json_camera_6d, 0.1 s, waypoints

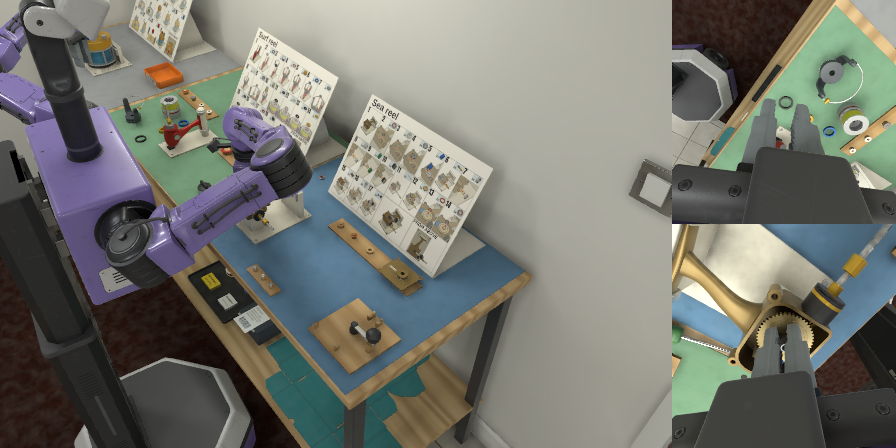R -214 -74 1475, 0 74 67, -13 66 -74, 8. L -744 -480 1707, 0 74 67, 44 -60 67, 17. Base. Camera 1043, 0 -74 -67
{"right": {"position": [-0.214, -0.074, 1.475], "rotation": [0.991, 0.090, -0.096, -0.131, 0.665, -0.736], "gripper": 0.008}, "left": {"position": [-0.744, -0.480, 1.707], "rotation": [-0.897, -0.296, 0.329, 0.443, -0.601, 0.665], "gripper": 0.017}, "base": [0.000, 0.000, 0.000]}

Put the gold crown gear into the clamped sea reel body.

{"right": {"position": [-0.213, -0.075, 1.475], "rotation": [0.991, 0.089, -0.096, -0.131, 0.665, -0.735], "gripper": 0.017}, "left": {"position": [-0.743, -0.480, 1.707], "rotation": [-0.897, -0.296, 0.329, 0.443, -0.601, 0.665], "gripper": 0.018}, "base": [0.000, 0.000, 0.001]}
